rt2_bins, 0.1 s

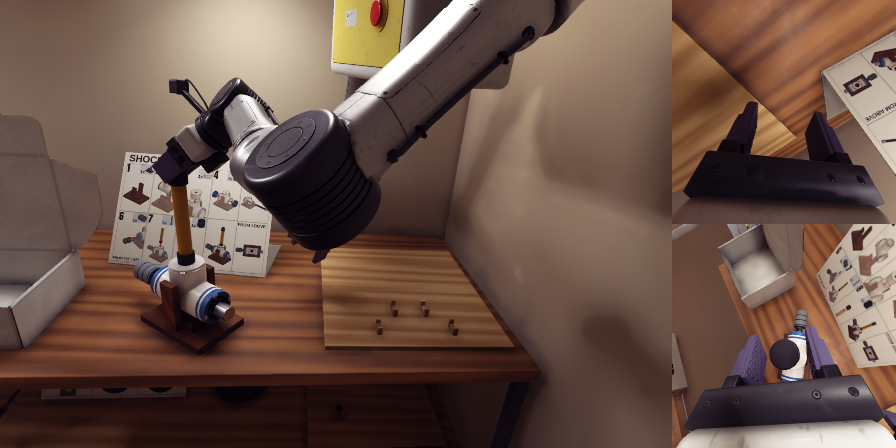R -384 109 340, -63 45 -64, 58 81 0, 50. L -118 150 129, -18 28 -94, -50 80 34, 60. Base. Camera -355 -631 539, 33 86 -39, 94 -34 6

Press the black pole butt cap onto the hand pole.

0 130 127 132 128 128 128 119 128 128 128 128 128 128 92 128 128 128
